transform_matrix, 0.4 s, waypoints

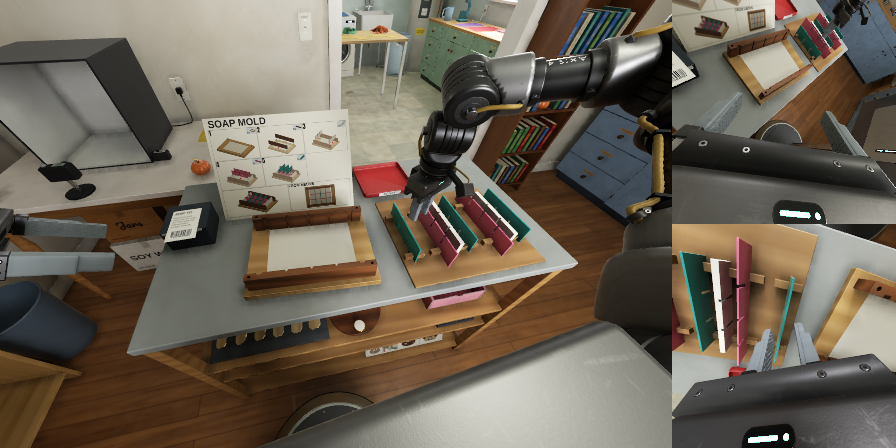R 474 -339 141, 0 1 -100, -36 93 1, 30. L 397 227 311, 23 -75 -62, -82 -50 29, 110. Base. Camera 126 -22 560, 65 -19 -74, -28 -96 0
right matrix: -0.933 -0.359 0.002 0.474 -0.359 0.933 0.007 -0.339 -0.004 0.006 -1.000 0.141; gripper: 0.030
left matrix: 0.530 -0.816 0.231 0.397 -0.442 -0.498 -0.746 0.227 0.724 0.293 -0.625 0.311; gripper: 0.110
base: 0.000 0.000 0.000

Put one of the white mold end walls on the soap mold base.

right matrix: -0.999 0.052 0.008 0.492 0.052 0.999 0.002 -0.456 -0.007 0.002 -1.000 0.121
left matrix: 0.529 -0.817 0.229 0.397 -0.444 -0.497 -0.746 0.227 0.723 0.293 -0.626 0.311
